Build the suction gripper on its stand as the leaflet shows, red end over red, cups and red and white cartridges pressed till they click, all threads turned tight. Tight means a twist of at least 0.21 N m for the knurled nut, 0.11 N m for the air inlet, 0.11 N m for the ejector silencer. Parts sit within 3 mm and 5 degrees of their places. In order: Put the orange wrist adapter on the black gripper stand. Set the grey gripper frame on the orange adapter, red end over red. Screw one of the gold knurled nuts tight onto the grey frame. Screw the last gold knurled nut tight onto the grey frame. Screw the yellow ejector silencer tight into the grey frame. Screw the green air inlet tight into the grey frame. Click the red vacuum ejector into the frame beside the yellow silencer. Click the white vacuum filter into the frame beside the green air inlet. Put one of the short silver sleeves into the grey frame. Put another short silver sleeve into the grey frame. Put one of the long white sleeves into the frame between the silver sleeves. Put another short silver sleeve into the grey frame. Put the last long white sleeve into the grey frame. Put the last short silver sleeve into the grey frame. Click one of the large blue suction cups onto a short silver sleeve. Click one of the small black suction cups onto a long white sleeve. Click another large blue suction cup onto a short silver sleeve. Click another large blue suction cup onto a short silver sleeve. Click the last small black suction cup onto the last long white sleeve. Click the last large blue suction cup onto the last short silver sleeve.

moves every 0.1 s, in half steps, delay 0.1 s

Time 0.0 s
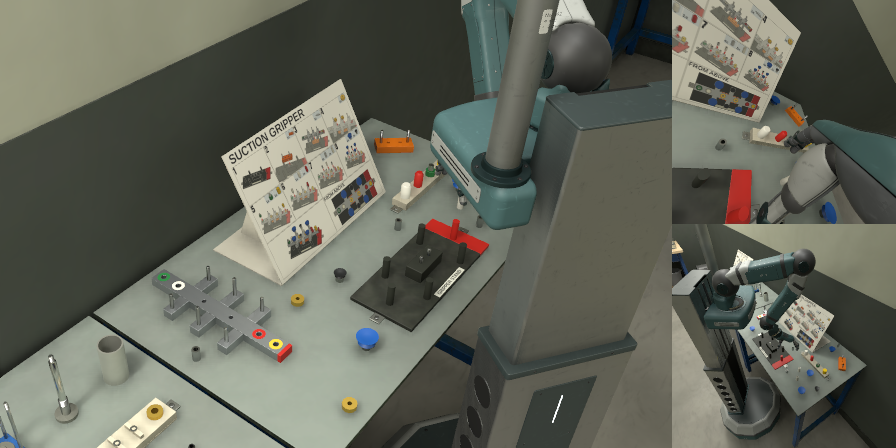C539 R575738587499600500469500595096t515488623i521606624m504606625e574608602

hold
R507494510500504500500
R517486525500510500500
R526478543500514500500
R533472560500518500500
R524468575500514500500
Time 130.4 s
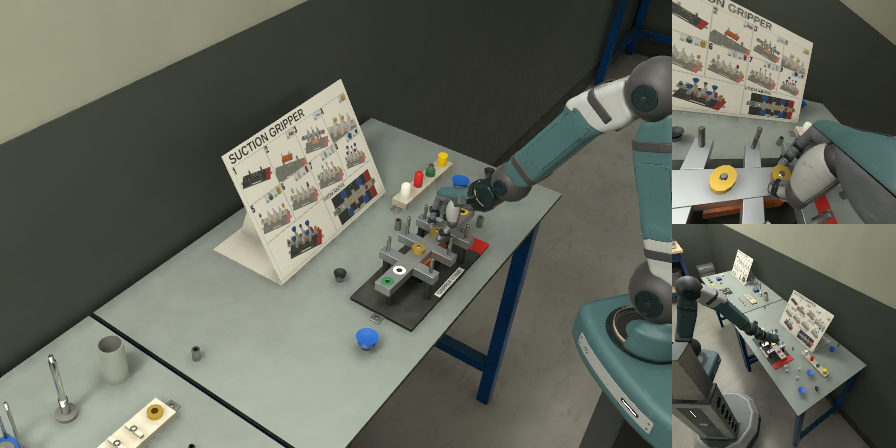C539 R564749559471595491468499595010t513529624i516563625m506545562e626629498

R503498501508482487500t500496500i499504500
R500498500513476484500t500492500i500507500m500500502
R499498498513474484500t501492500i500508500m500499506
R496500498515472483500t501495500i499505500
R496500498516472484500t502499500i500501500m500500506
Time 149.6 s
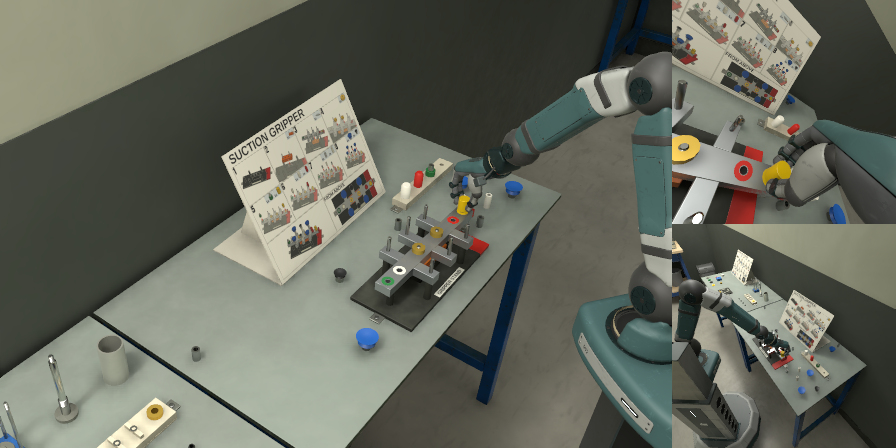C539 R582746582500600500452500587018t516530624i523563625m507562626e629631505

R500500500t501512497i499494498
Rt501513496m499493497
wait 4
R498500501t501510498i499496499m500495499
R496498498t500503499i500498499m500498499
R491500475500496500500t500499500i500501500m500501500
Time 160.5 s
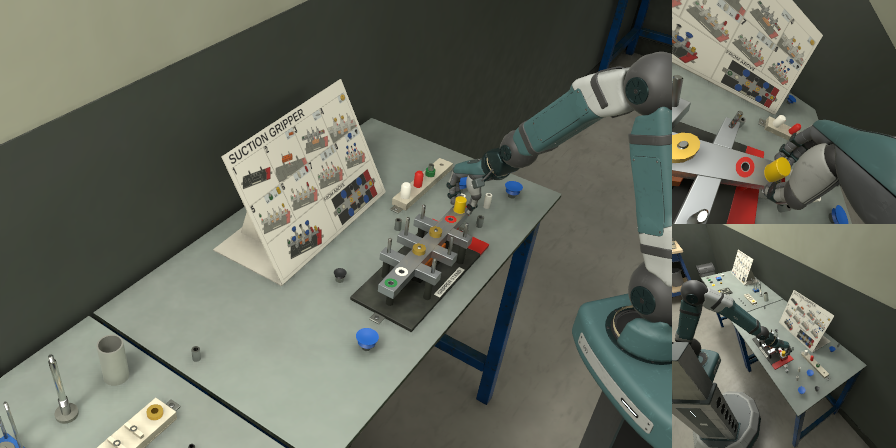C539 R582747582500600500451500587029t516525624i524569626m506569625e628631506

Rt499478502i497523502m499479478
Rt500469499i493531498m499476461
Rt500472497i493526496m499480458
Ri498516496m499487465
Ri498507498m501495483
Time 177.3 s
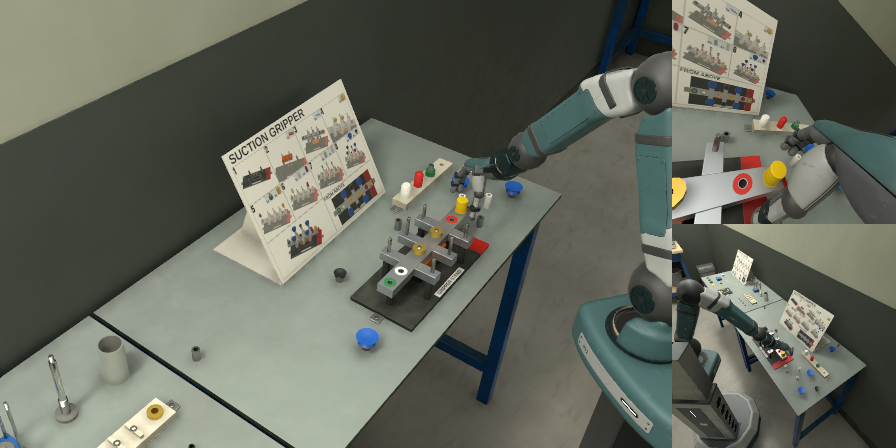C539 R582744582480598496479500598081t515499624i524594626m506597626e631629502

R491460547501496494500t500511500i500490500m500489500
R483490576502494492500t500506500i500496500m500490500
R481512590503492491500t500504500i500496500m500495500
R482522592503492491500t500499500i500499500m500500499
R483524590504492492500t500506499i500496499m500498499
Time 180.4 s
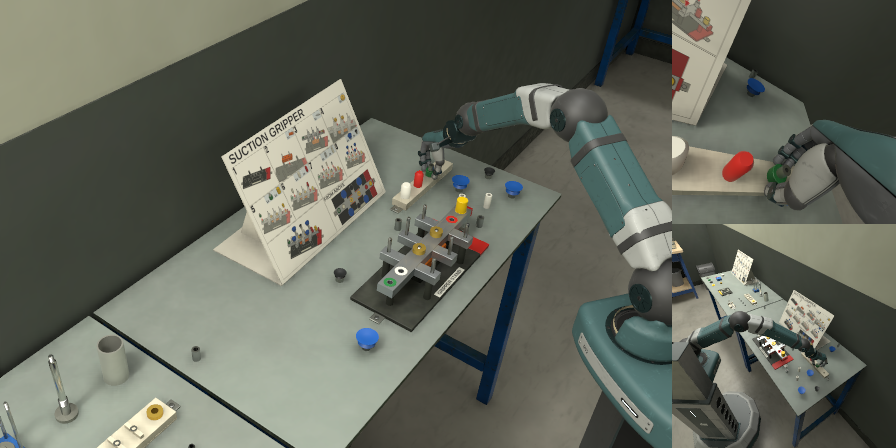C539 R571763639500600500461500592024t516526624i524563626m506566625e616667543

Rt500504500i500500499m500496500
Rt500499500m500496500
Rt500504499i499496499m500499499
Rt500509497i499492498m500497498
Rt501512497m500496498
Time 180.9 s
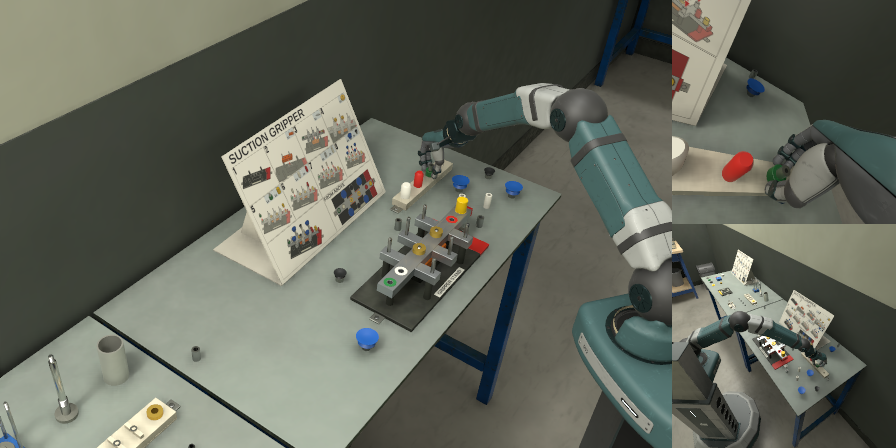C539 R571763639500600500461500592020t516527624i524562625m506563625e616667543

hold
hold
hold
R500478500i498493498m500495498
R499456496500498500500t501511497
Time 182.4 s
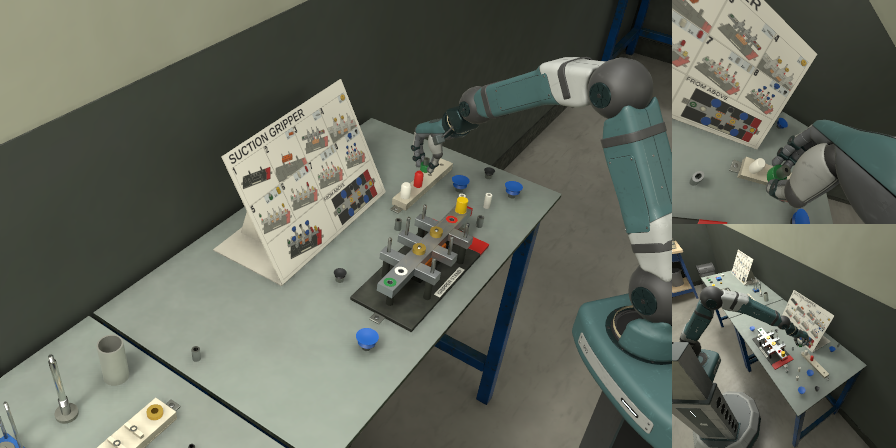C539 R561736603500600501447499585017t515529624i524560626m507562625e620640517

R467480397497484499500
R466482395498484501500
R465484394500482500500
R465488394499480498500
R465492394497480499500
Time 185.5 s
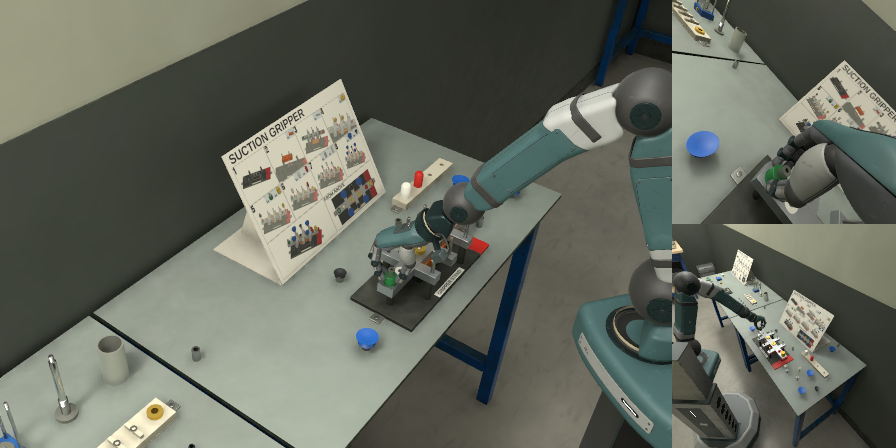C539 R537748521499600500410499543017t515529624i524560625m506562625e618629488

hold
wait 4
Rt502514496i499493498m500495498
R502502499t501506498i500497499m500498499
R512502478502494499500t500499500i500501500m500501500
R520502458502492499500t500497500i500502500m500502500
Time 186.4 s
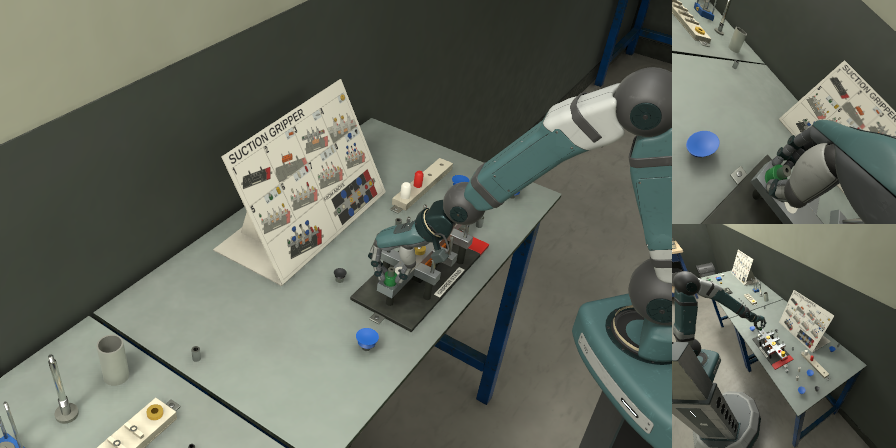C539 R538748521500600500410500543018t515529624i524561626m506563625e618629488

R521502481500498500500t500494500i499505500m500502499
R520504516499506498500t500496500m500496498
R524504532499512498500i500504500
R523502542499512498500m500491497
R487502545i498493498m500493497
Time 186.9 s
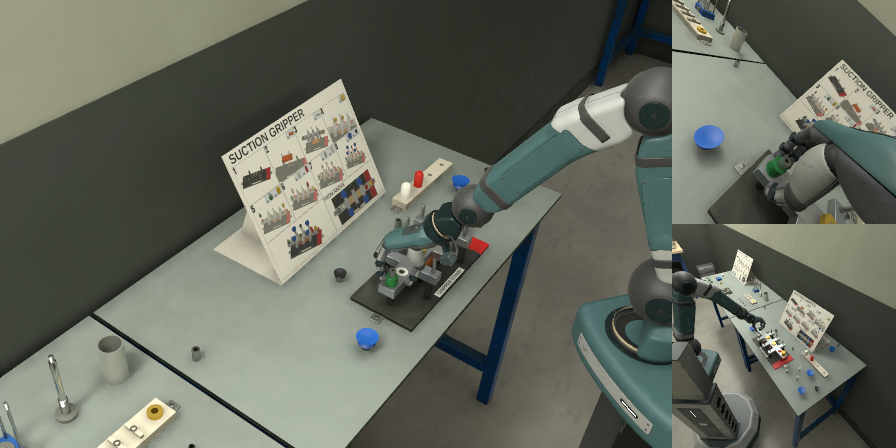C539 R542747522499600500411499545032t515525624i526575627m505569625e621628486

R446504538i497489498m500498499
R448502508500496500500i499498499m500501501
R472500476500492500500i500502500m501503501
R482498459500490500500m501502501
R483498456500490500500t511502501
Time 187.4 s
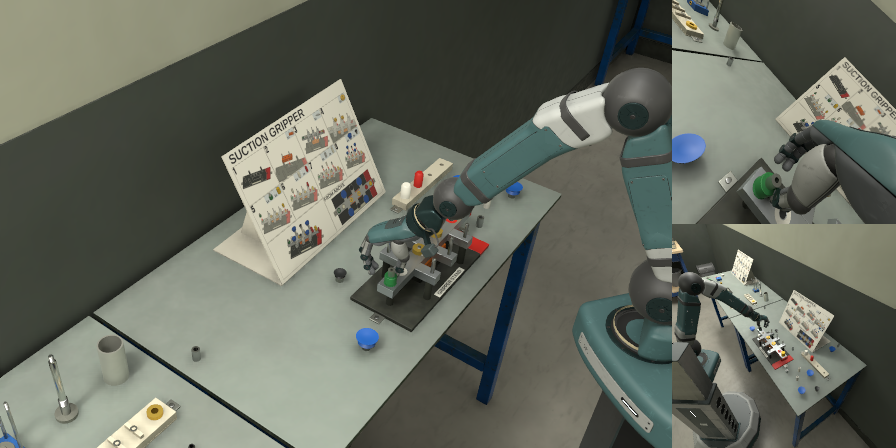C539 R534748524500600500410500543030t503522623i524567625m506567625e615631490

R518498455501494502500t517507501
R557500462t516511500
R554500495498506501500t504504500
R531500528499510498500t499500500
R524502544499512498500t496498500
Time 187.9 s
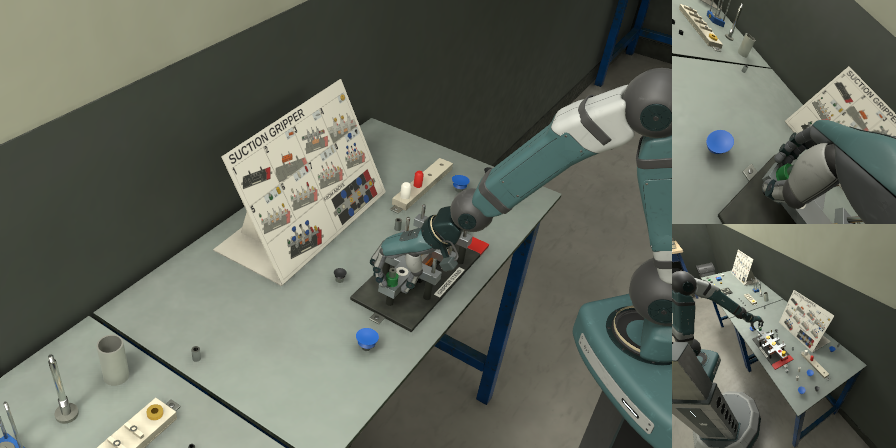C539 R540748517499600500409499541031t519526624i524568625m508576627e620628486

R524502544499512498500m498490498
R487502545m499492498
R446502541i498491499m500499500
R446502509500496500500i499496500
R472500473501492502500i500499500m500503501
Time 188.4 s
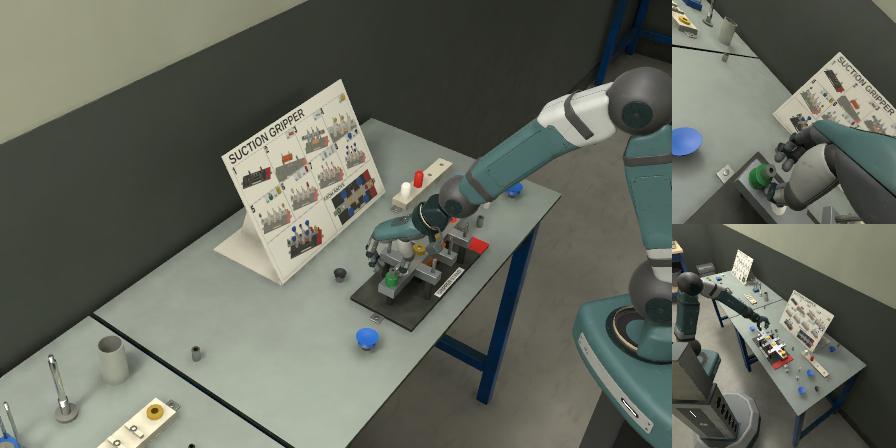C539 R535748528501600500411501546029t514524624i524568625m506566625e617630490

R482498459501490502500i500501500
R483500456500490500500t510503501
R516500456500494500500t516508501
R557500462t511511500
R556498494501504502500t502503500
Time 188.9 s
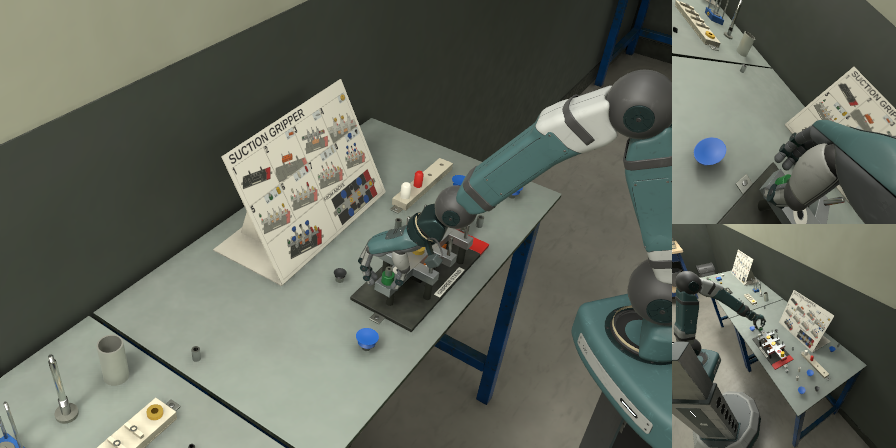C539 R536748517500600500408500539030t516524625i524569625m506569625e616630487

R532500527500510500500t498500500
R523504542499512498500m499492498
R522502543499512498500m499490497
R487502545499508498500m500492498
R446502541i498491499m500499500
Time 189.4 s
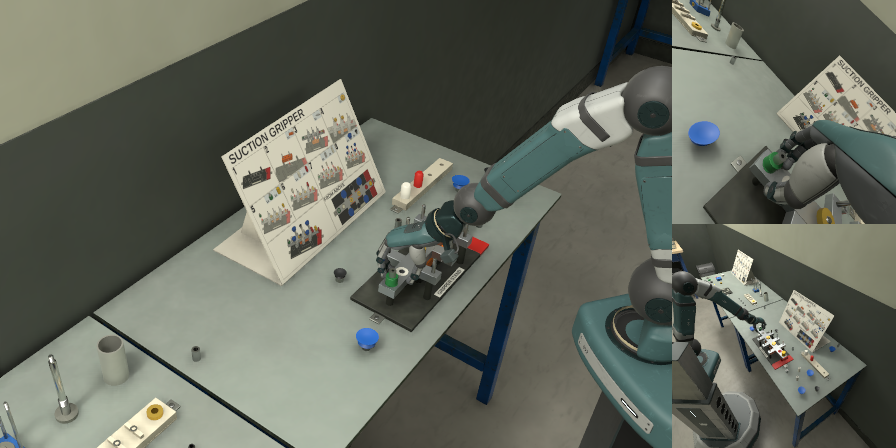C539 R542748524500600500411500546031t516525625i525574626m506568625e621628487

R446502509500496500500
R471500474500490500500i500499500m500503501
R482498459501488502500i500501500
R483498456501490502500t511502500m500501500
R518498455500494500500t517508500
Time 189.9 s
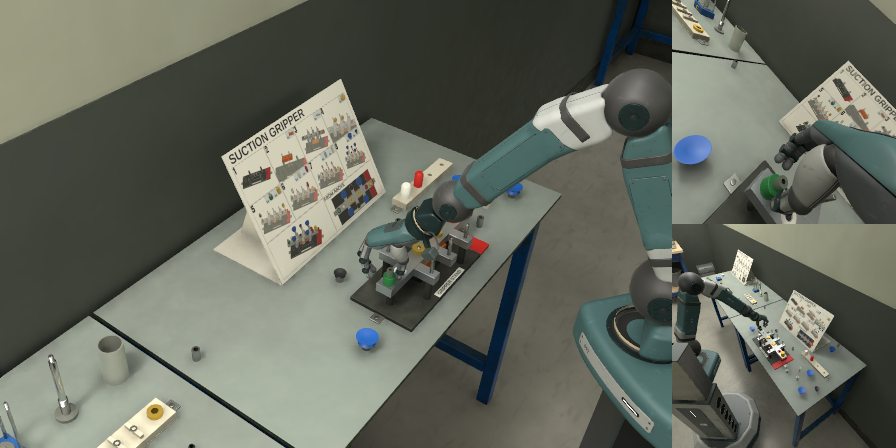C539 R533748522500600500409500541036t505517624i524568625m506569626e614631489

R557500462t512511499
R555500497498506501500t502503500
R531500528500510500500t498500500
R523504542499512498500t496498500m499493498
R523502542499512498500m499490498
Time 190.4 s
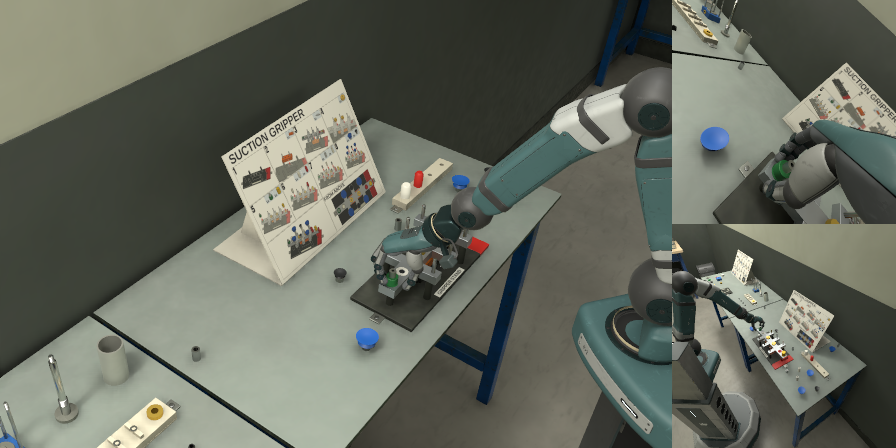C539 R541748520499600500410499543032t517526624i524571626m507575627e620628486

R487502542m499493498
R445502539i499491499m500499500
R446502509500496500500
R472500476500492500500i500499500m500502501
R482498459501490502500i500501500
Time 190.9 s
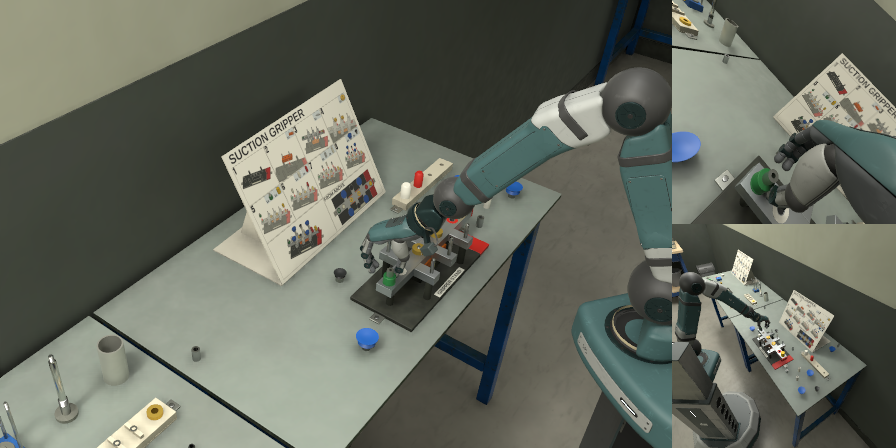C539 R534748526500600500411500545030t509523624i524567625m506568625e615631490

R483498456501490502500t510503501m500501500
R516500456500494500500t514508501
R557500462t509511500
R556498494500504500500t501503500
R532500527500510500500t498500499
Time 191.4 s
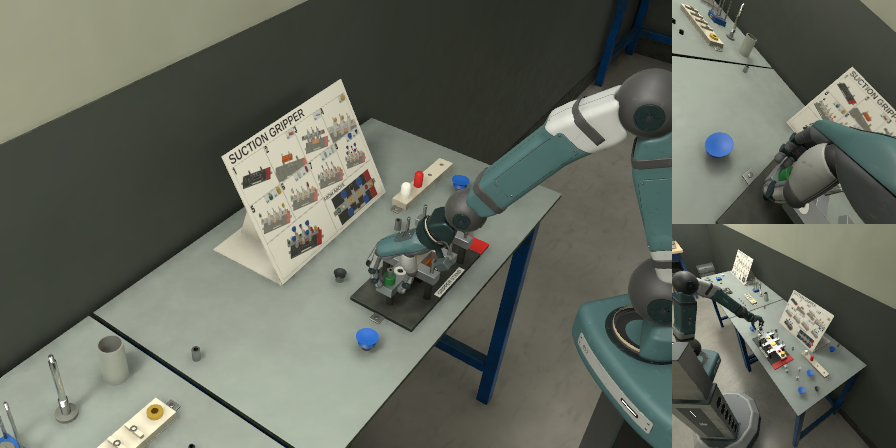C539 R539748516500600500408500539029t518526625i524569625m507573626e619629486

R523504542499512498500m499492498
R522502543499512498500t498499500m499490498
R486502543t499499500m499492498
R446502541i498491499m500499500
R447502511500496500500m500501500
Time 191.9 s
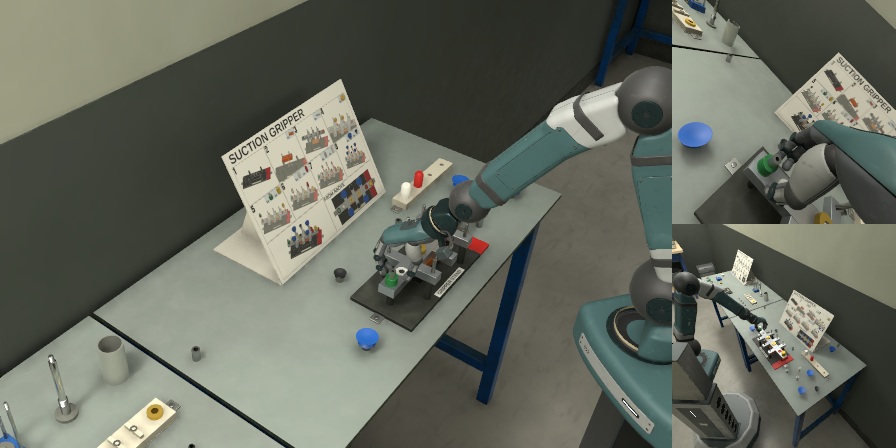C539 R539748526500600500412500547028t515525624i524570625m506566625e619629488

R473500475500492500500i500499500
R482498459501490502500i500501500m500502500
R483498456501490502500t510502501
R517498453500492500500t516508501
R557500462500498500500t512511499
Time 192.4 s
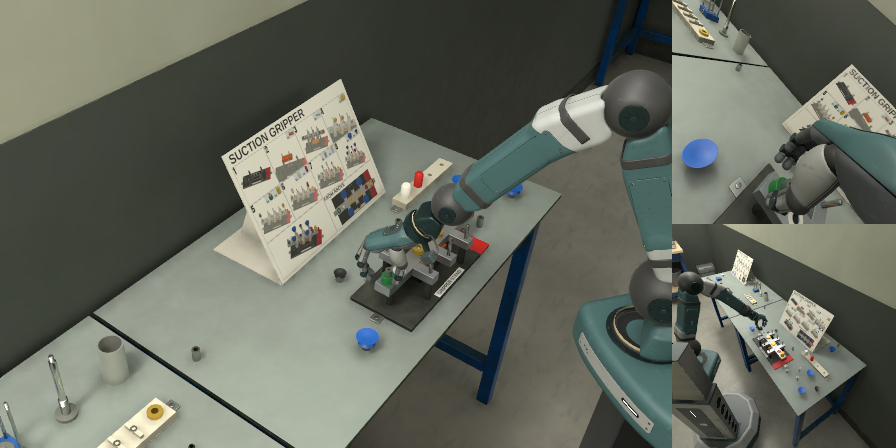C539 R532748519500600500408500539034t512520625i524569625m506569625e614631488

R555500497498506501500t503504499
R531500528500510500500t498500500
R523504542499512498500m499492498
R523502542499512498500m499490498
R487502545m499493499
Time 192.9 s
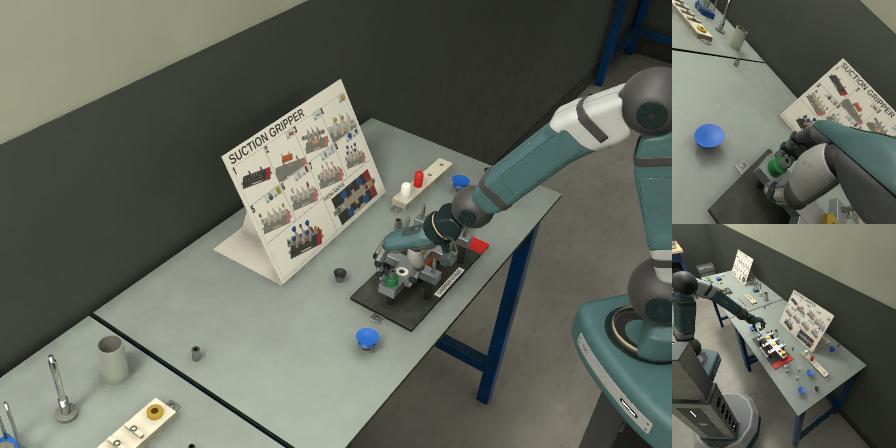C539 R542748522499600500411499545033t516525624i525576626m507570625e620628487

R445502539i498491499m500499500
R446502509500496500500i500496500m500502501
R473500475500492500500i500499500
R482498459501490502500
R481498460501490502500t510502500i500501500
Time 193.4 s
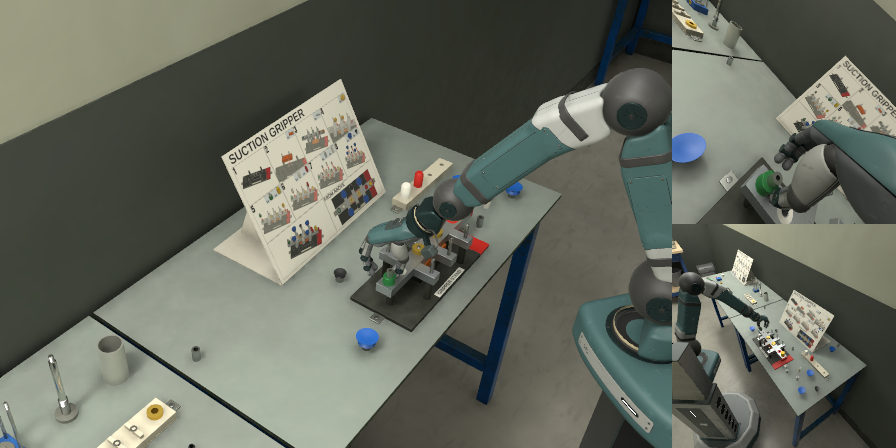C539 R534749524500600500410500543032t505521624i524568625m506569625e615631490

R507498481500498500500t514507500
R538500506500506500500t510511499
R535500513t504506499
Rt499501500
Rt497499500
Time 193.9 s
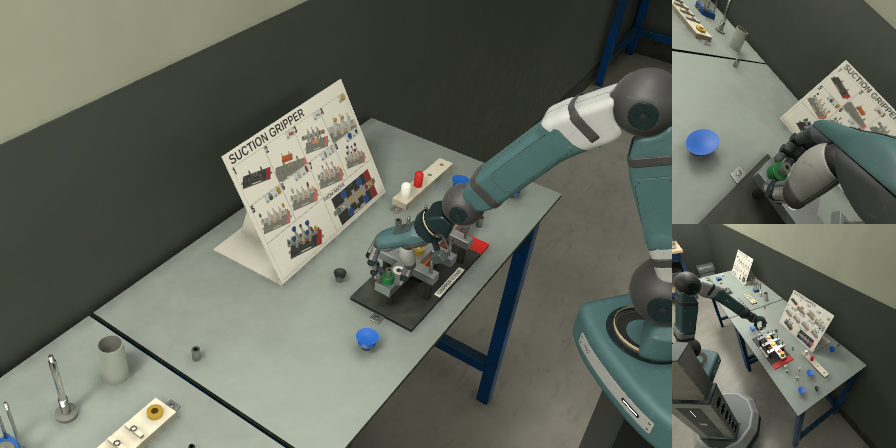C539 R537748522500600500410500543027t519527624i524568625m506569625e617629488

R502500499t496498501
R504500495
R511500473500496500500t499499500
R520500458500494500500
R521500484500500500500
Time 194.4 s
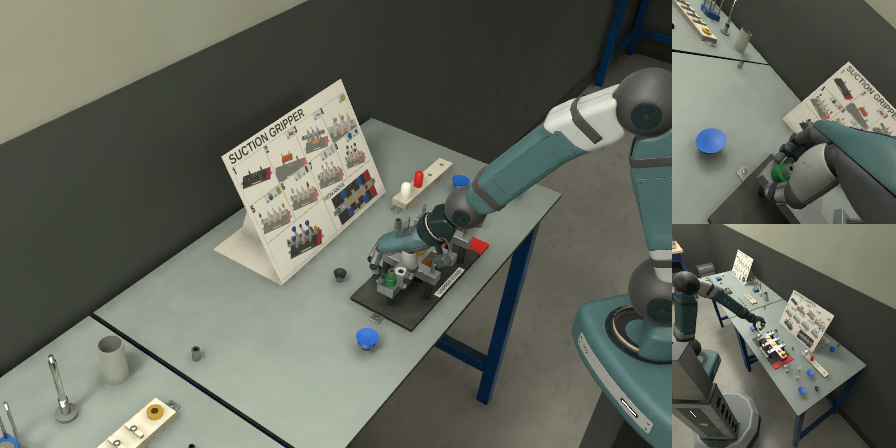C539 R539748518500600500409500541030t515525625i524569625m506571626e618629487

R518502519500506500500m500494498
R523502538499510498500m500490497
R523502542499512498500m499489497
R487502542i498493499m500492498
R446502538i498490498m500499500
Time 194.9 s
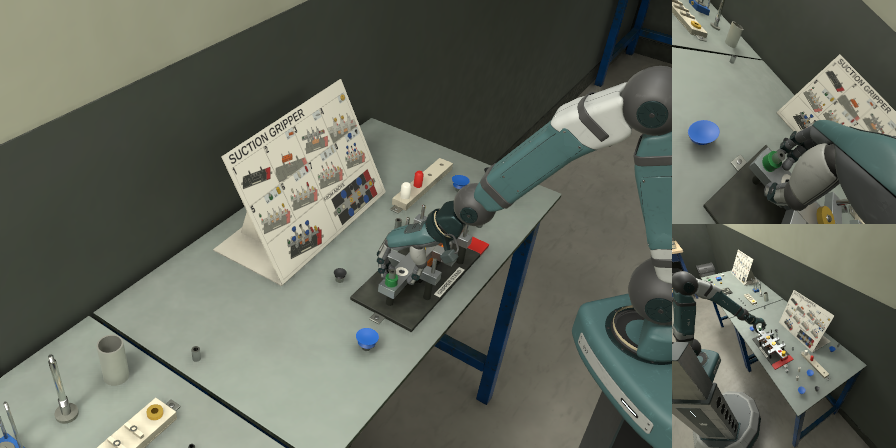C539 R543748524500600500411500546031t515525624i525574626m506567624e621628487

R446502509500496500500i499496499m500502501
R472500476500492500500i500499500m500503501
R481498460501490502500i500502501m500502501
R481500457501490502500t510503501
R518498455500494500500t517507501m500501500
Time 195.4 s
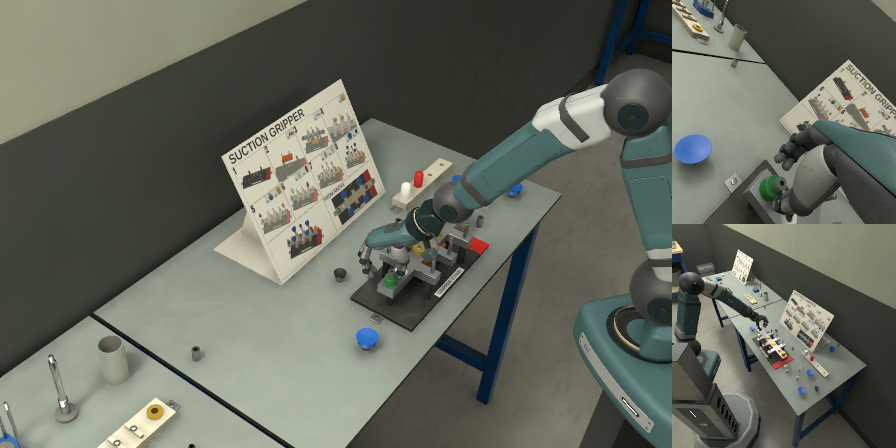C539 R533749522500600500409500541036t501517623i523568625m506568625e614631489

R557498462t515511500
R555498497500504500500t504504500
R532500529500510500500t499500500
R524504544499512498500t496498500m498492498
R525502548499512498500m498489498
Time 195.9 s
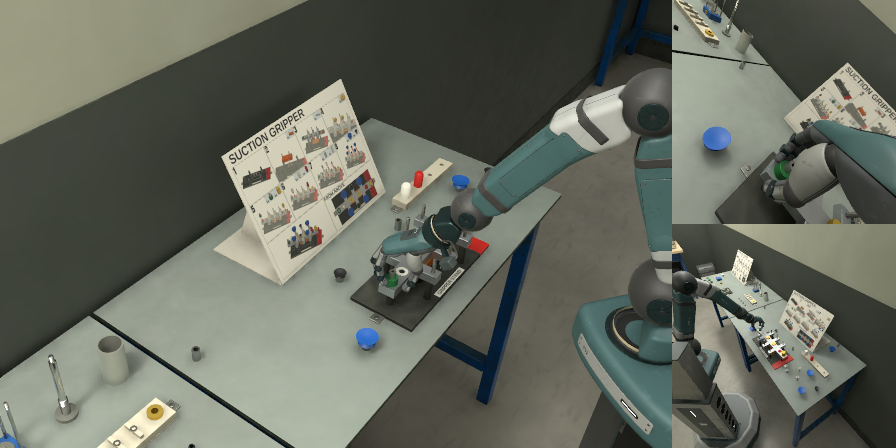C539 R541748519500600500409500542032t518526624i524570626m508577627e620628486

R489502548500510500500i498495499m499490498
R448502544500504500500i498490498m500497499
R447500511500496500500i500496499m500501500
R471500474500490500500i500499500m500503501
R482498459501490502500i500501501
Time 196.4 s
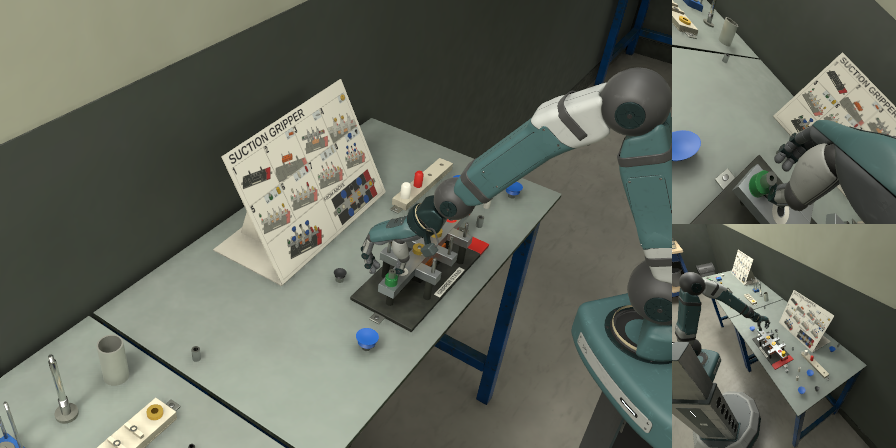C539 R534749526500600500411500545028t511524624i524568625m506567625e615631490

R482498462500492500500t509501500i500501500
R508498480500498500500
R538496499500506500500t524506503
R537496504t527506503
Rt520506500
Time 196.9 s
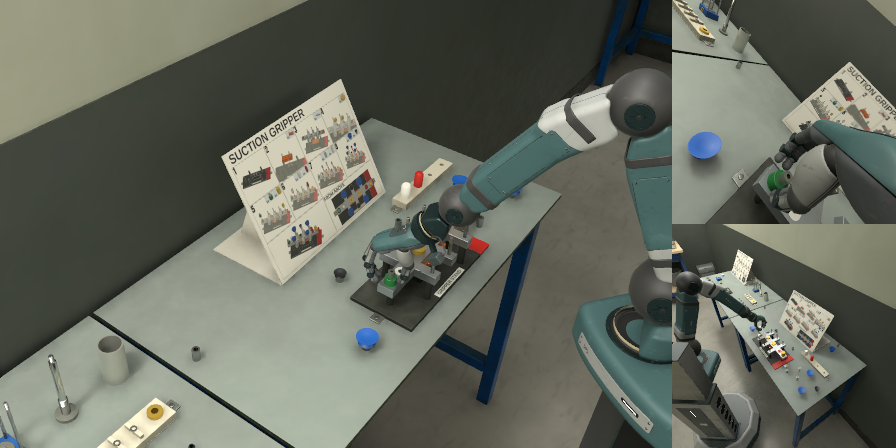C539 R537748520500600500409500542030t512524624i524568625m506569626e616630488

R505502511t503501500
R504500507500502500500t496498500
Rt493498500
Rt495498500
R499500503t498495501i500506502m500496497
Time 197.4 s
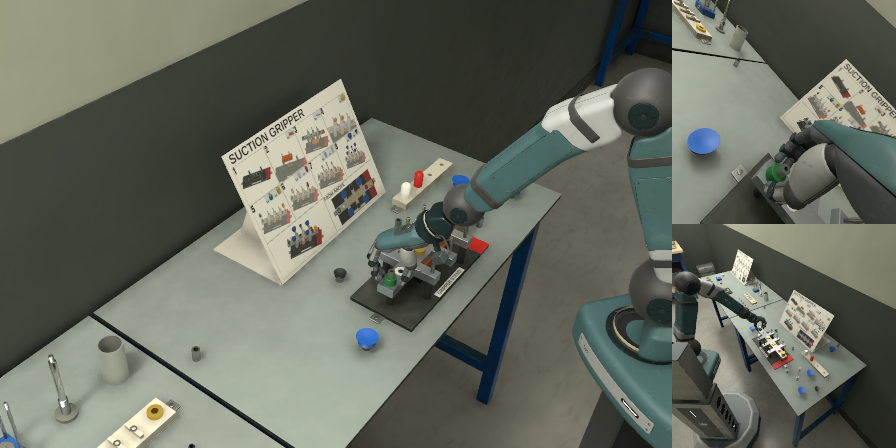C539 R538749522500600500410500543028t517525624i524569625m506569626e617629488

Rt499485502i498518503m499483486
R499500498t499473501i495527501m499475467
Rt500470499i495528498m500481461
Rt500476497i494521496m500487461
Ri495511497m501498479
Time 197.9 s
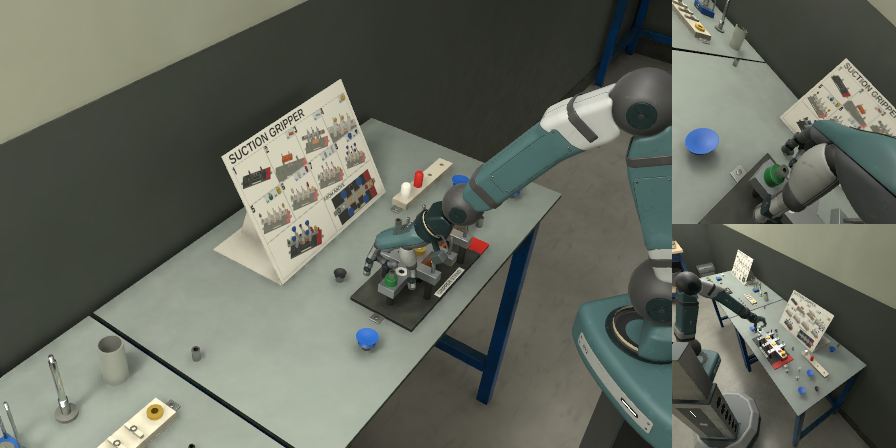C539 R538749522500600500410500543060t515497625i519599626m505544589e617629488

hold
Rm501500497
Rt500506501i499495501
Rt500511501i500484501m500500499
Rt500515501i500484501
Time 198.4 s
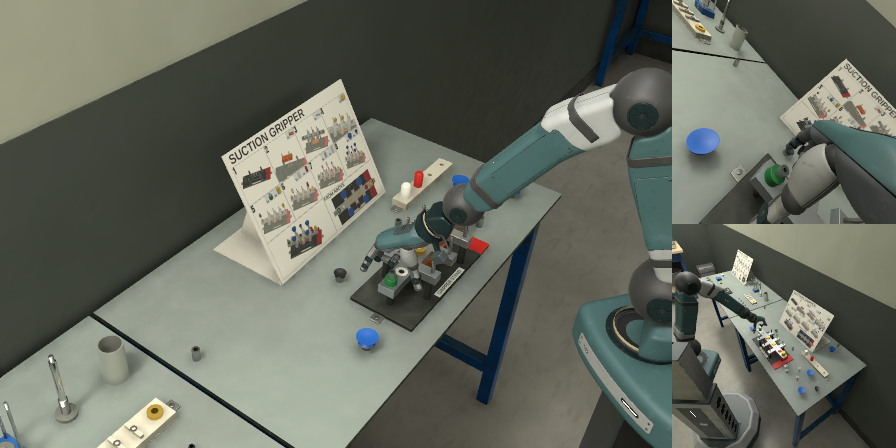C539 R538749522500600500410500543066t515491624i515602625m506543575e617629488

Rt500512500i500487500
Rt500511500i500488500
Rt500512500i500487500
Rt500513500i500488500
Rt500511500i500490500
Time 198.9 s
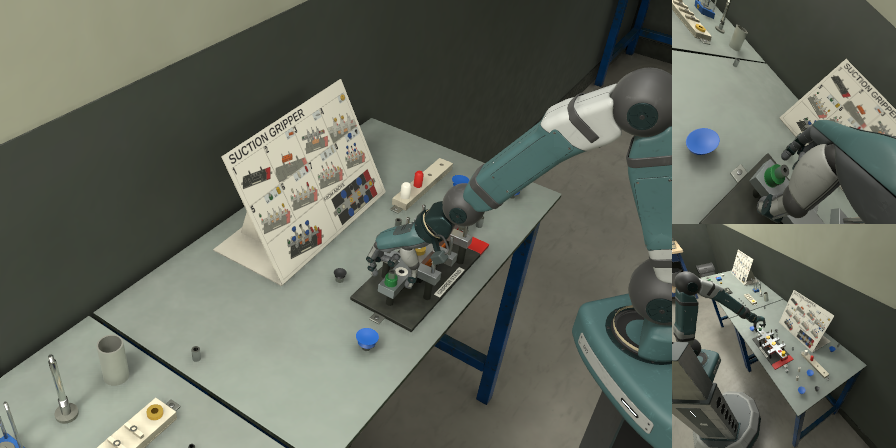C539 R538749522500600500410500543035t515511625i515579625m506544574e617629488

Rt500509500i500495500
Rt500499500i500499500
Rt501502499i501495499m500500499
Rt500503500i500498500m500500501
Rt500505499i500496499m500500499
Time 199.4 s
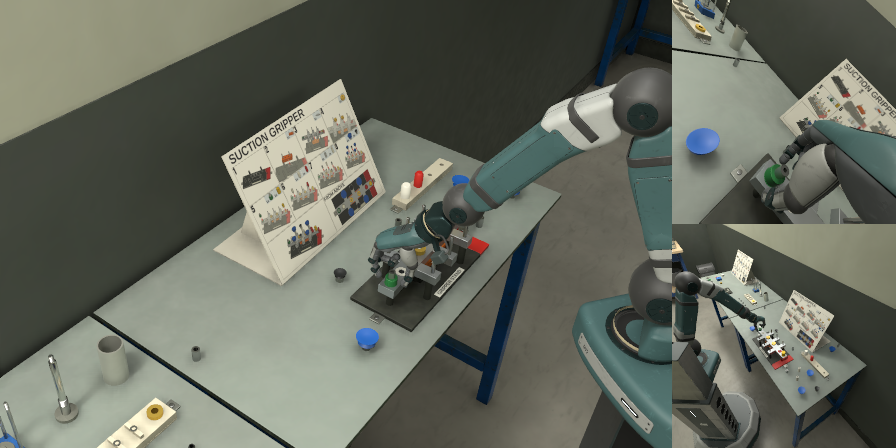C539 R538749522500600500410500543023t515519624i516571625m506543574e617629488

R502500499506492498500t500510499i500492499m500500497
R501500497512484497500t500501500i500499500m500501500
R501500497515478497500t500506499i500495499m500500499
R499500496517476496500t500497501i500505501m500500502
R499500496517476496500
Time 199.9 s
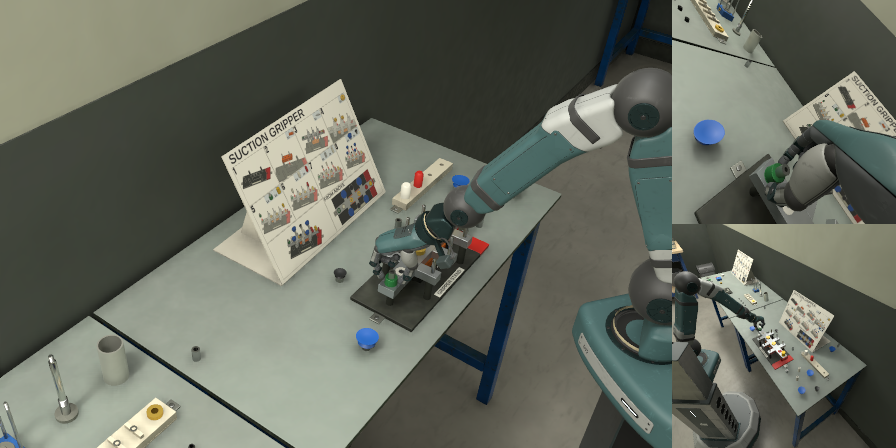C539 R538749522502600509405499531014t515526624i516566624m506544573e618629488

R501500497517476496500
R501500497517476496500m500500501
R501500494517476496500
R501500494517478496500
R501500497515482497500
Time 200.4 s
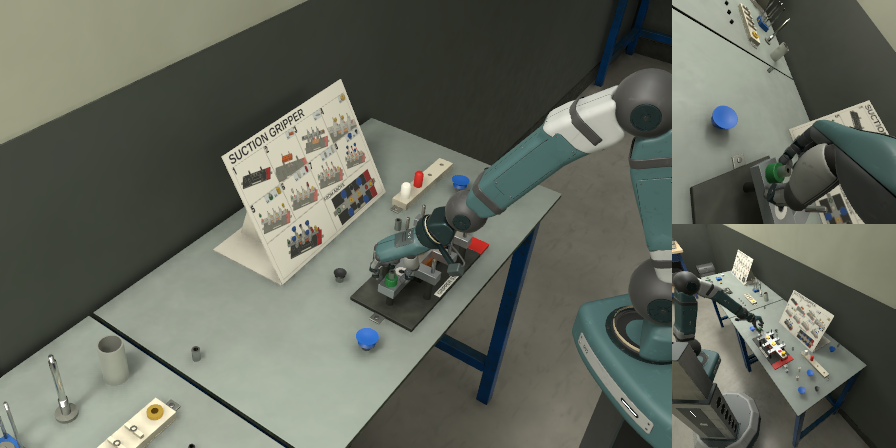C539 R538749521502597526400499508019t515523625i516570625m506543574e618629487

R501500497509488499500
hold
R500500500
hold
Rt500506500i500496500
R502500499
Rt500506500i500495500
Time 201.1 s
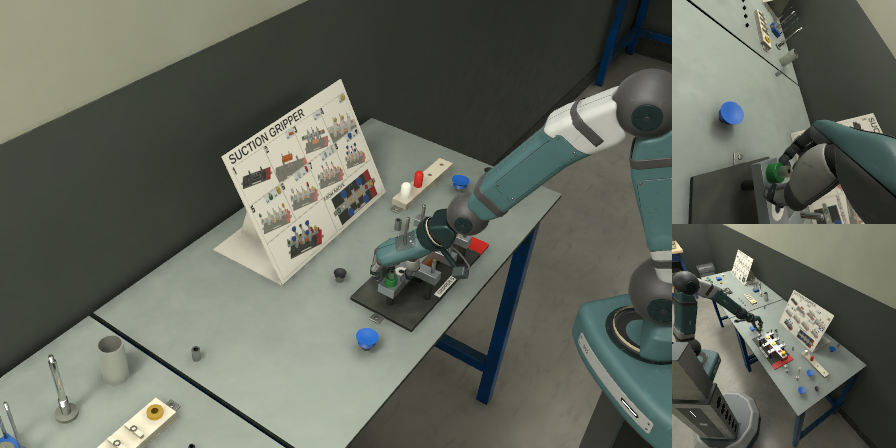C539 R538749521500595531400500501018t515524625i516570625m506543574e618629486

R501500497t500505500i500495500
Rt500504500
Rt500503499i500497499
Rt501511496i501489496m500500498
Rt502519493i503481493m500500497
Rt502521492i503479492
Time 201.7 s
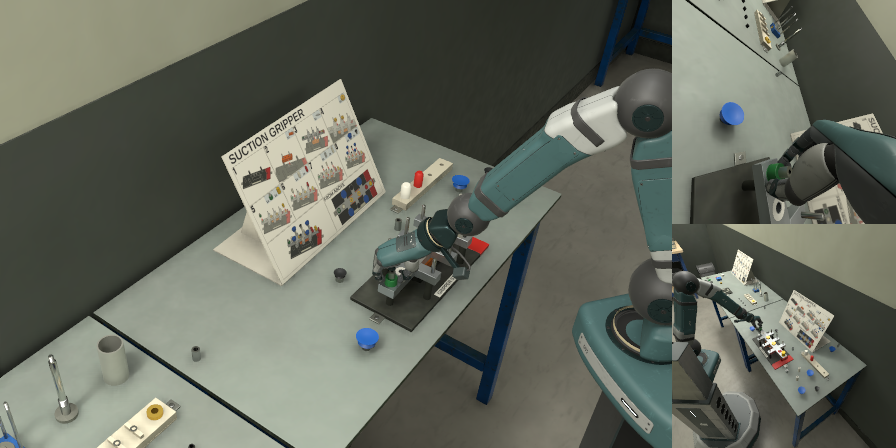C539 R538749521500595531400500501009t515530624i515566625m506543574e618629486

Rt503521493i503480493m500500497
R500498500m500500497
Rm500500497
Rm500500497
hold
R501496502m500500497
hold
